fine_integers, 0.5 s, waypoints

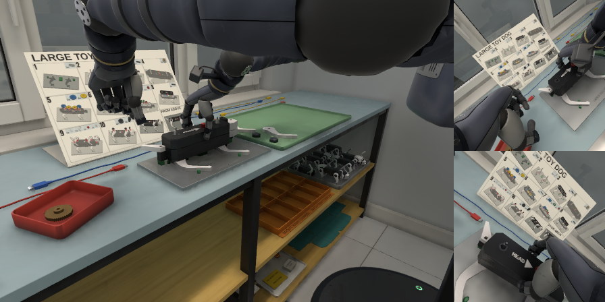R 617 4 793, 5 -3 -100, 90 -43 6, 52, tips 15 14 124, 24 81 126, 6 81 126, -10 43 56, -22 42 51. L 650 226 873, -10 -13 -99, -76 65 -1, 12, tips 18 -28 107, 18 -66 108, 7 -43 74, -10 -40 66, -21 -39 60. Base. Camera 337 670 1024, 27 -89 -37, -96 -29 2
61667,371,79297,26109,16478,363,5171,1525,1446,12382,2397,8119,12550,586,8114,12563,-1014,4302,5615,-2190,4170,5100,64980,22556,87256,12477,-27177,1111,1177,1776,-2781,10675,1767,-6581,10818,653,-4333,7443,-986,-3981,6596,-2098,-3896,5951,0,0,0

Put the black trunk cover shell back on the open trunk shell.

61638,305,77339,26028,16451,390,3695,1812,5350,11269,2194,6021,12146,586,6014,11963,-1064,4259,5589,-2133,4122,5144,65123,22544,87129,12472,-27163,1098,1185,1771,-2824,10681,1724,-6620,10808,654,-4337,7456,-991,-3989,6574,-2107,-3920,5866,-1,-4,0
